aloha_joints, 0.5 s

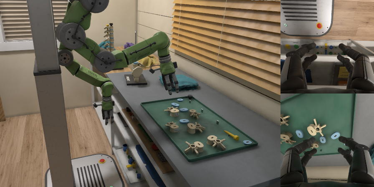R joints -7 -34 70 72 131 118 68, 469 -190 870, 23 -14 -96, 23 97 -9, 62, tips 18 -39 147, 18 39 147, -18 39 147, -18 -39 147. L joints -4 -18 -12 86 162 66 76, 207 189 532, 0 0 -100, 0 100 0, 59, tips 18 38 146, 18 -38 147, -18 -38 146, -18 38 147. Torso joints 721. Base. Camera -92 -1198 1320, 33 86 -39, 94 -35 2
[-0.066, -0.316, -0.209, 1.504, 2.829, 1.149, 1.323, 0.47, 0.018, 0.038, 0.146, 0.018, -0.038, 0.147, -0.018, -0.038, 0.146, -0.018, 0.038, 0.147, -0.126, -0.599, 1.218, 1.265, 2.284, 2.051, 1.193, 0.49, 0.018, -0.039, 0.147, 0.018, 0.039, 0.147, -0.018, 0.039, 0.147, -0.018, -0.039, 0.147, 0.721, 0.000, 0.000, 0.000]

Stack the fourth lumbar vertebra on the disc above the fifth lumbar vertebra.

[-0.067, -0.316, -0.209, 1.504, 2.828, 1.149, 1.324, 0.47, 0.018, 0.038, 0.146, 0.018, -0.038, 0.147, -0.018, -0.038, 0.147, -0.018, 0.038, 0.147, 0.330, -0.549, 1.101, 1.257, 2.549, 1.860, 0.894, 0.49, 0.018, -0.040, 0.147, 0.018, 0.039, 0.147, -0.018, 0.040, 0.147, -0.018, -0.039, 0.147, 0.721, 0.000, 0.000, 0.000]
